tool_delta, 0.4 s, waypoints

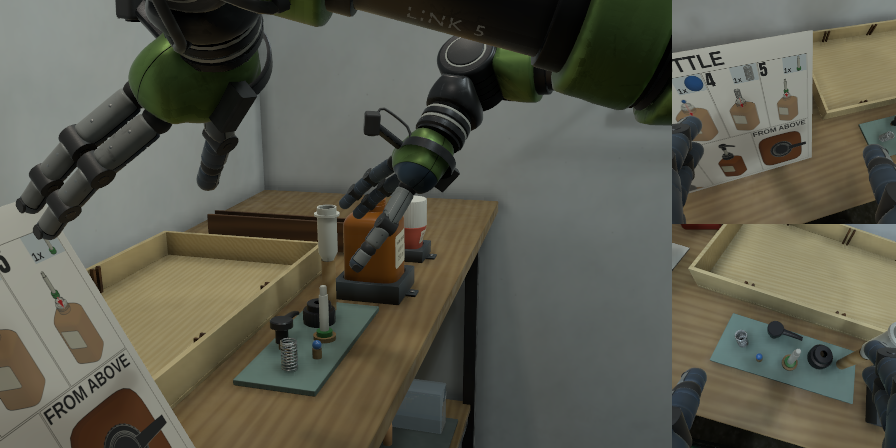R 20 241 864, -64 75 15, -1 -20 98, 126, tips 0 -74 146, 12 73 147, -12 73 147. L -150 112 527, -54 75 38, 60 3 80, 126, tips 0 75 145, 12 -74 147, -12 -74 147. Base. Camera 1188, -1 26 97, 100 3 0

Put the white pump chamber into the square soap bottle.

R509529503499474526468t500520500i500480500m500480500 L500500500 B500500500
